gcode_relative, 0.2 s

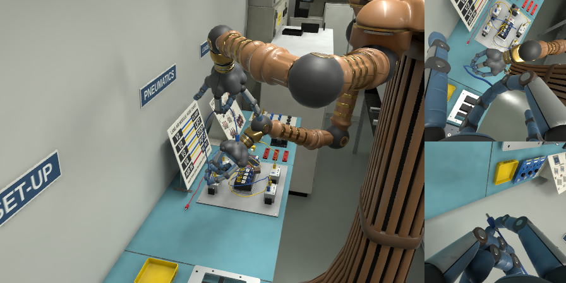R 574 202 281, 56 55 -62, 44 44 78, 0, tips 0 32 136, 12 -1 179, 0 -22 87, -15 1 180. L 515 219 583, 0 -45 -89, -24 -87 43, 0, tips 0 7 163, 123 0 175, 0 -8 162, -115 0 177. Base. Camera 252 1447 1071, 22 -87 -44, -97 -26 2

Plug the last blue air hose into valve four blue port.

T1 G91 G1 X-8.4 Y-42.6 Z12.4 A0.0 B0.0 C1.4 S0.0
T2 G91 G1 X-5.9 Y-41.3 Z12.7 A-2.9 B0.0 C0.1 S0.0
